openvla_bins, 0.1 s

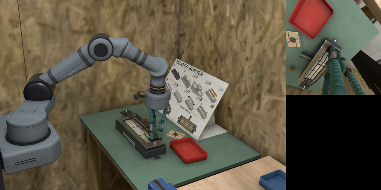R 51 167 1424, -3 92 40, 31 39 -87, 24. Base. Camera 826, 3 -92 -40

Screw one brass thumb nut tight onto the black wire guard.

128 128 128 127 170 147 31 128 128 128
